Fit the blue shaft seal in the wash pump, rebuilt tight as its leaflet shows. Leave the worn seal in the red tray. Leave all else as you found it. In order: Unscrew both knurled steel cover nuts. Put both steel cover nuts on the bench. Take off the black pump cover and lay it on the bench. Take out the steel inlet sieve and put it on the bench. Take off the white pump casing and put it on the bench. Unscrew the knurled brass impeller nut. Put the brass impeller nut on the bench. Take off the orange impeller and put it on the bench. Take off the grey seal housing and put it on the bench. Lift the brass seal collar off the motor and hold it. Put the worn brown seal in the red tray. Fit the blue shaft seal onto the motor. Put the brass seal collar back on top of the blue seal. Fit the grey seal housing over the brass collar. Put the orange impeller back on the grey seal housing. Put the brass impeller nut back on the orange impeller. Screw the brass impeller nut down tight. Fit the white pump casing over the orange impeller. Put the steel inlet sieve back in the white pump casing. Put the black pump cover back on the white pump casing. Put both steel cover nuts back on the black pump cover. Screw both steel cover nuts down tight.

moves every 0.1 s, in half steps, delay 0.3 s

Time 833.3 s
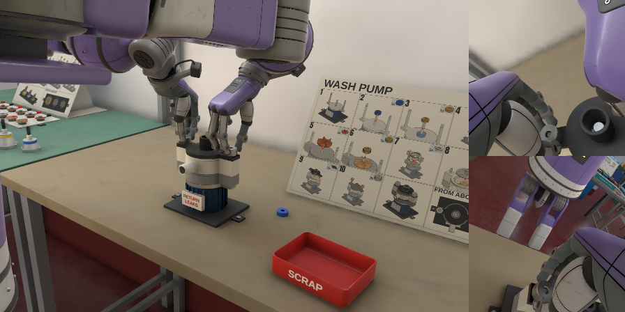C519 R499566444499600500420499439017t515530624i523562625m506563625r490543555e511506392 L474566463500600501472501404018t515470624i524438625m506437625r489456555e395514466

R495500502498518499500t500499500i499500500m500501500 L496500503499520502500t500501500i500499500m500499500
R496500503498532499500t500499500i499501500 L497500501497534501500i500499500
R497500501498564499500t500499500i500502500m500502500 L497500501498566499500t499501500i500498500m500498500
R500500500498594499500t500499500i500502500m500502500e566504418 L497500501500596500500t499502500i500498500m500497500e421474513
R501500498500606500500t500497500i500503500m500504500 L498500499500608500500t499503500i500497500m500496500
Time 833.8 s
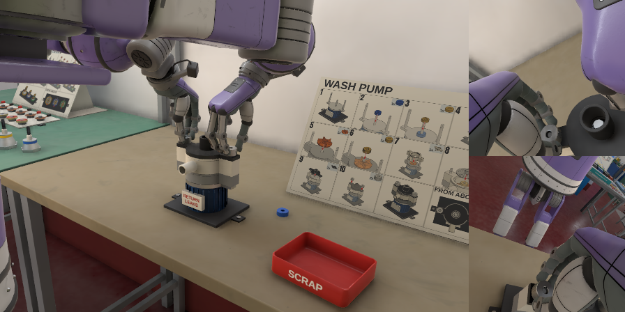C519 R498566444499600500415499447020t516528624i523562625m506564625r490543555e513507389 L473566463500600500463500407020t516472624i524437625m506436625r489456555e392513467

R502500497500606500500t500496500 L500500496497608501500t499503500i500494500m500496500r500502504e442464506
R502500497501598503500 L501500498498600499500r500501505e465458506
R501498498501584503500t500499500i500502500m500501500r500499503 L500496500497586496500t500501500r501501505
R500502500500578500500m500501500e528476442 L501498503497580496500i499500500r501501505
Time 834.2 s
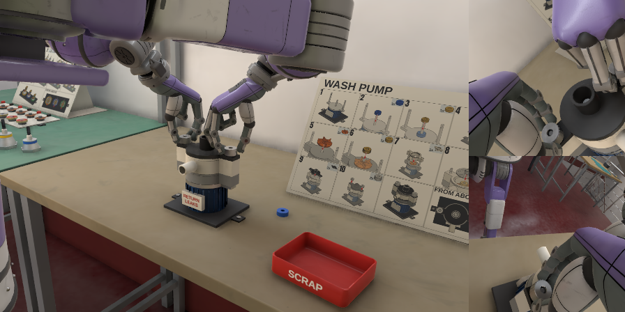C519 R498566445501600500401501511026t515525624i523566626m506567625r490543555e527507371 L473567463498600500413499450027t515475624i524433626m506432625r489457555e378507469

R500500500501574498500t500501500i500502500m500501500r500499504e520460456 L501496503499576497500i500501500r500501505
R498500499502572501500m500501500r500499505 L502498501499572497500r500501504
R498498499502570501500r500499505 L502498501498570499500
R499502497499570502500r500499505e506490481 L503500499498572499500e542518498
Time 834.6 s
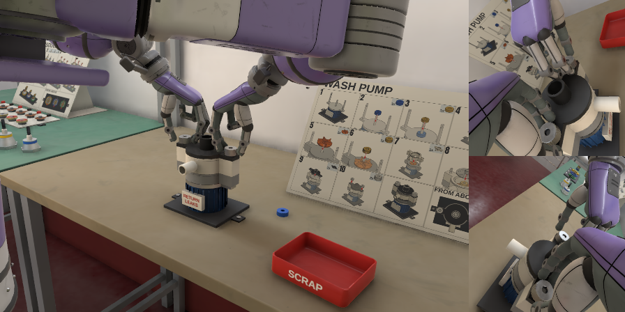C519 R498566444501600499431501572030t515524624i523569626m506569625r490542559e533502359 L473567463499600501402499517031t515476624i524430626m506431625r490459564e378503470

R500500500500570500500e504522481 L503498499499572497500
R500502500500572500500t500499500 L502500501500572500500
R502500501500582500500r500500501 L500500500500582500500
R501498503502594501500 L502500501500592500500m501499500
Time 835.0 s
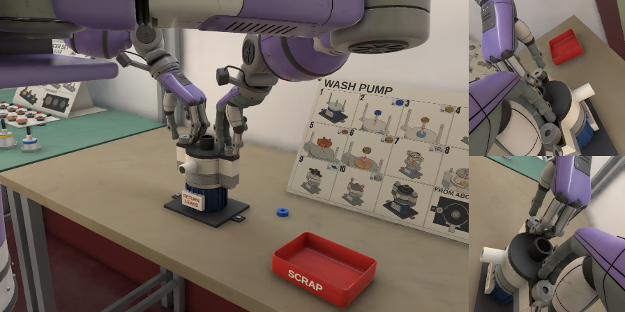C519 R498566444500600499469501595030t515524624i523569626m506570625r490541565e534501355 L473566463500600500419500559031t515476624i524430626m506431625r490459566e385506469

R501498503503606499500 L502502501500602500500e608496475
R501500503501610498500 L502500501502608501500
R500500500499598497500 L500498500502598501500
R500500500499576497500e468516562 L500498500502576501500
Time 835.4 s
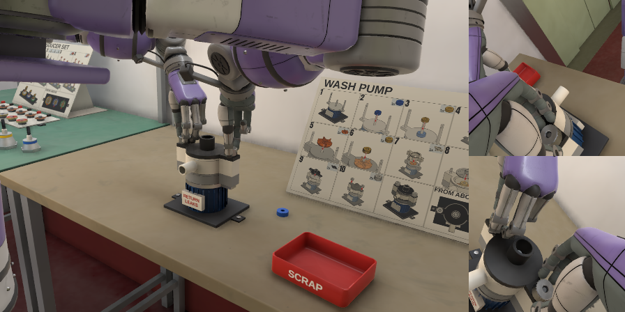C519 R498566444499600500530500595031t515523624i523569626m506570625r490540566e532507359 L473566463500600499468501595031t515476624i524430626m506430625r490459566e403508466

R498500499498550499500 L500500500503548502500
L499500502503520502500
R498502499498504499500
hold
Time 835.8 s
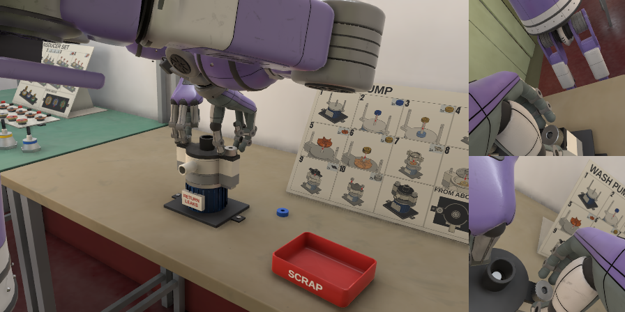C519 R498566445500600501581499559031t515523624i523569626m506570625r490540566e526511371 L473566463501600499531501595031t515476624i524430626m507430625r490459566e419507459

Ri500498500 Li500501500
Rt500505500i500494500m500496500 Lt500495500i500506500m499505500
Ri500494500
R502500501500498500500i500494499m500496500 Lt500495500i500506500m500505500
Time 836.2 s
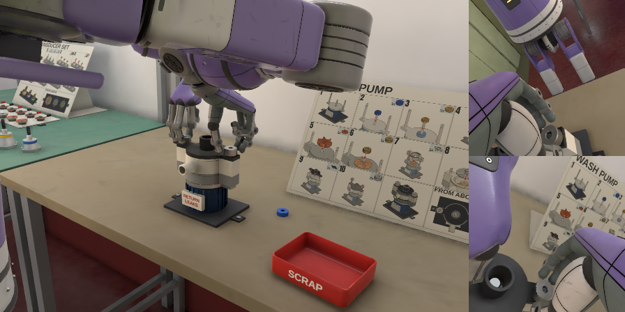C519 R498566444500600501583499555031t515523624i523569626m506570625r490540566e525511372 L473566463500600500535500594031t515476624i524430626m507430625r490459566e420506459

Rt500504500i500494499m500496500 L500500500500498500500t500501500i500506500m500505500
R501500498500496500500t500504500i500499500m500496500 L501500498500494500500i500506500m500505500
R499500497500492500500t500499500m500496500 L500500500500492500500t500499500i499502500m500501500
R500500500500484500500t500503499i499497499m500499499 L502500501500484500500t500492499i499503499m500501499
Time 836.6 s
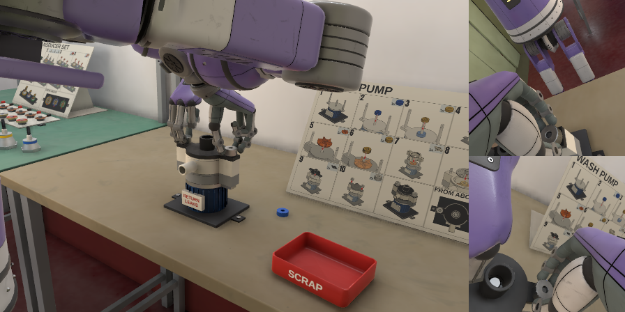C519 R498566445500600500583499556021t515528624i524563625m506565625r490540566e525511372 L473566463500600500535500594021t515472625i524437626m506435625r490459566e420506459

R500500500500472500500t500509498i499493498m500497498r500500498 L502502501500472500500t501487497i499506498m500504498r500500497
R500500500500446500500t500515496i499491497m500495497r500500497 L500502500501446498500t501485496i499508497m500507497e447500525
R500500500500416500500t500512497i499493498m500495498r500500497 L500500500501416498500r500500497
R500500500500396500500t500512497i499493498r500500497e533470429 L500500500500398500500t501486496i498509497m499508497r500500497
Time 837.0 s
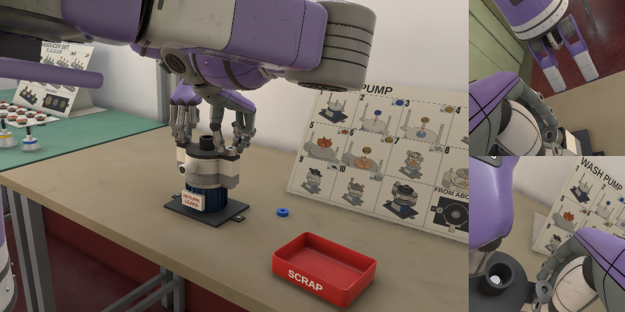C519 R498566444500600500578499563020t516528624i524563626m506563625r490540566e527511369 L473566463499600500526500597019t515472625i524439626m506437625r490459565e417507460

R501500498499392502500t500513496i499492498m500494498r500500497 L500500500498392499500t502486496
R501500498499400502500r500500497e517460461 L502500501498400499500r500500497e398494523
R500500500501414503500r500501497 L501500503499414497500
R500500500501424503500r500501497 L499500502499422497500r500499497
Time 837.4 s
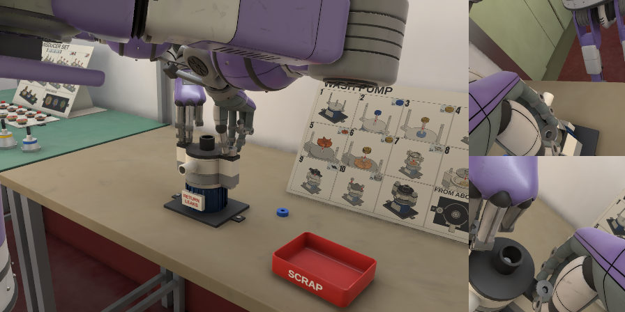C519 R498566444501600500527500596018t515530624i524562625m506563625r490541562e533505357 L473566463499600501466499594017t514471624i524440626m506437625r490459561e397508467

R502500501502428501500 L499500502500426500500
R502500501500428500500r500501498e496500516 L499500502500428500500e459470504
R502500501500426500500 L499500502500426500500r500499499
R500500500500426500500e488518534 L499502502500428500500e474482501
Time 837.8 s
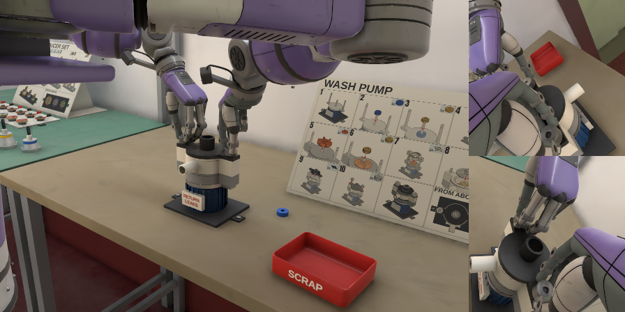C519 R498566444500600500467500594017t515530624i524562626m506564625r490542558e534500355 L473566463500600500417500556017t515471624i524440626m506437625r490459558e382505469

R500500500502424501500 L499502502500424500500e479512497
R500500500500424500500 L497502501500426500500
R499500502500416500500 L497502501500416500500
R499500502498406499500 L499502502502406501500
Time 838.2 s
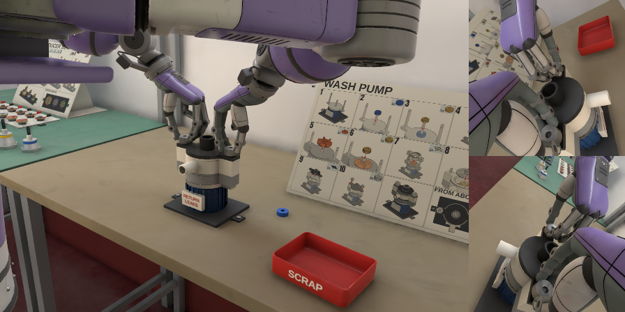C519 R498566444500600500423500564017t515530624i524562626m506563625r490542556e531504361 L473566463499600500400499507017t515471624i524440626m506437625r490458556e377502470

R500500500498400499500e448502593 L499500502502398501500
R499500502501394498500 L499500502502394501500
R499500502501402498500 L497500501502400501500
R497498501499418497500 L497500501502418501500e570516486
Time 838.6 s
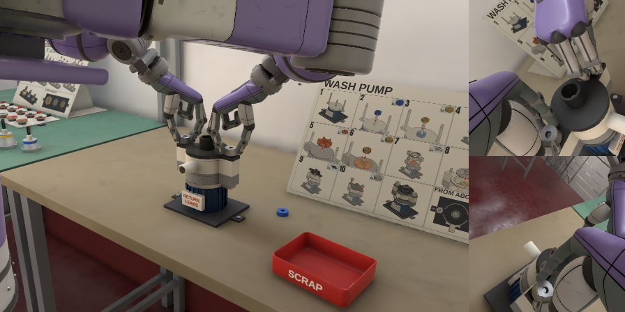C519 R498566444499600500400499506017t515530624i524561626m506563625r490542556e523507377 L474566463500600499415499447017t514470624i524439626m506437625r490458556e381507469

R497498501499446497500 L497500501502446501500
R497500501499472497500 L498500499502474501500
L498500499
hold
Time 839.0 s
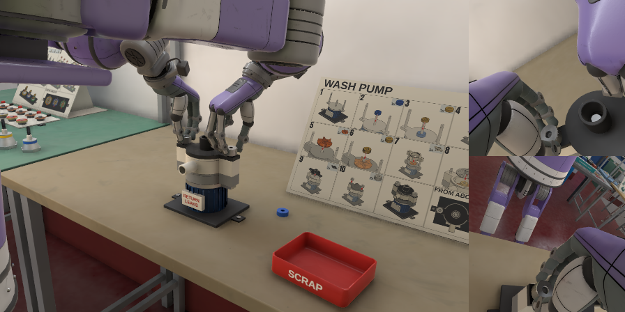C519 R498566444499600500417499445018t516529624i524561625m506563625r490542556e511506391 L474566463501600500465500406017t515471624i524439626m506437625r490458556e394512467

hold
R500500500499504497500t500508498i499496499m500498499 L497500501499504502500t501492498i499505498m500504498
R500500500501510498500t500501500i500499500m500499500 L497500501499510502500t500499500i500501500m500501500
R498500499501520498500t500499500i500501500m500501500 L497500501500520500500t500501500i500499500m500499500
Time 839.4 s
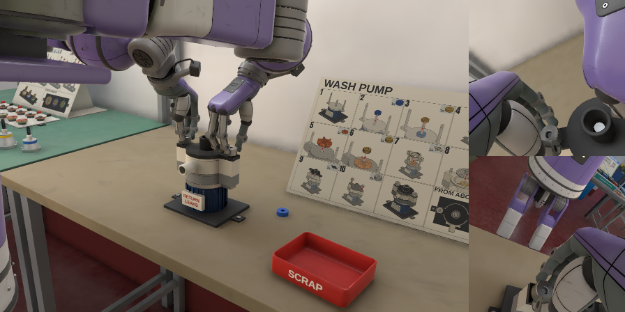C519 R498566444499600500421499439018t516529624i524561625m506562625r490542556e510506392 L474566463501600500471500404017t515471624i524439626m506437625r490458556e395512467

R500500500500534500500t500499500i500502500m500501500 L498500499500534500500t500501500i500499500m500498500
R499500502500564500500t500498500i500503500m500502500e545498452 L498502499500564500500t499502500i500498500m500498500
R502500501500592500500t501498500i500503500m500503500 L500502500500594500500t499502500i500498500m500497500
R503498499500606500500t500495500i500507500m500505500r500499503 L498500499500608500500t499506500i499492499m500495500r500501503e423468510
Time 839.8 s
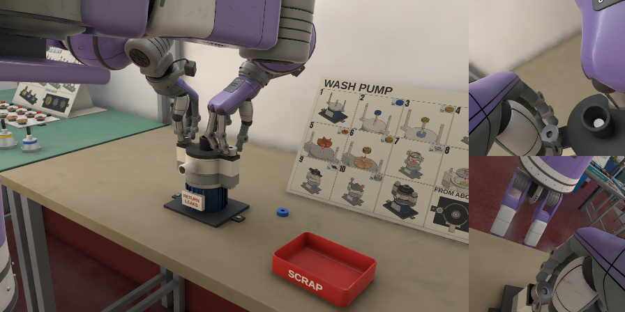C519 R498566444500600500413499451021t515527624i524562626m506564625r490542556e513507389 L473566463500600500458500409021t516473625i525437626m506436625r490458556e392511467

R501500498500606500500t500498500r500499505 L499500497497606501500t500503500i499492499r500501505
R501500498502594501500r500499505e548488414 L500498500498596499500i499496500r500501505e468460505
R500500500502582501500i499501500m500501500r500499506 L501496503499584497500r500501505
R500498500502576501500 L501496503499576497500r500501505
